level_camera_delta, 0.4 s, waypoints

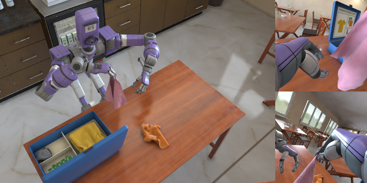R -106 1081 1031, 59 80 9, 80 -57 -17, 0, tips 14 41 126, 22 51 126, 3 47 126, -13 47 122. L 25 1289 1104, -66 68 -31, -34 10 94, 40, tips 15 -19 125, 21 -74 125, 4 -74 126, -12 -75 121. Base. Camera 1486, 3 77 64, 100 -3 0

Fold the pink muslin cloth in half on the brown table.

R496499498500472500500t503517494i498489496m501495498r500500500 L491498487500500500501t500500500i500500500m500500500r500500500 B500500500
